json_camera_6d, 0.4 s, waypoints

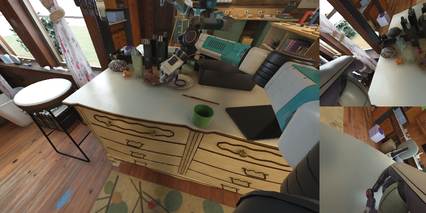R 38 -124 600, -15 56 81, -83 38 -41, 0, tips 18 34 104, 19 61 105, 6 34 77, -8 29 70, -17 31 62. L -172 -264 323, 0 74 68, 51 58 -64, 93, tips 15 10 122, 21 -103 119, 4 -105 123, -13 -106 119, -28 -102 98. Camera 1263, 0 -73 -68
{"right": {"position": [0.038, -0.124, 0.600], "rotation": [0.542, 0.734, -0.409, -0.828, 0.382, -0.412], "gripper": 0.000, "thumb": [0.018, 0.034, 0.104], "index": [0.019, 0.061, 0.105], "middle": [0.006, 0.034, 0.077], "ring": [-0.008, 0.029, 0.070], "little": [-0.017, 0.031, 0.062]}, "left": {"position": [-0.172, -0.264, 0.323], "rotation": [0.863, -0.343, 0.372, 0.506, 0.583, -0.635], "gripper": 0.093, "thumb": [0.015, 0.010, 0.122], "index": [0.021, -0.103, 0.119], "middle": [0.004, -0.105, 0.123], "ring": [-0.013, -0.106, 0.119], "little": [-0.028, -0.102, 0.098]}}

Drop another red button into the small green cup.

{"right": {"position": [0.088, -0.077, 0.535], "rotation": [0.566, 0.653, -0.504, -0.821, 0.384, -0.423], "gripper": 0.000, "thumb": [0.018, 0.038, 0.102], "index": [0.019, 0.056, 0.102], "middle": [0.006, 0.033, 0.074], "ring": [-0.008, 0.029, 0.066], "little": [-0.016, 0.031, 0.060]}, "left": {"position": [-0.172, -0.265, 0.323], "rotation": [0.863, -0.342, 0.371, 0.505, 0.584, -0.635], "gripper": 0.093, "thumb": [0.015, 0.010, 0.122], "index": [0.021, -0.103, 0.119], "middle": [0.004, -0.105, 0.123], "ring": [-0.013, -0.106, 0.119], "little": [-0.028, -0.102, 0.098]}}
